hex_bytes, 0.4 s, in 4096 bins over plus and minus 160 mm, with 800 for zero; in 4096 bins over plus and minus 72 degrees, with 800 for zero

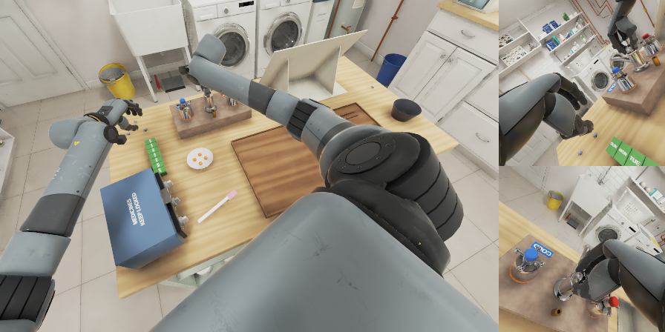R -166 492 678, -2 100 -1, -34 0 94, 19, tips 17 29 123, 25 64 124, 6 66 124, -13 40 63. L -389 486 510, 4 89 46, -8 47 -88, 32, tips 17 -23 124, 26 -71 125, 6 -71 124, -15 -71 121. Base. Head -40 57. Camera 634, 0 83 55, 100 0 0

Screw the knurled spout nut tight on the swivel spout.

80780C8068017FED01F4D8008008008008008008008008007FF8007DE800800800800800800AB7800800800800800800800800800800800800800800800800800
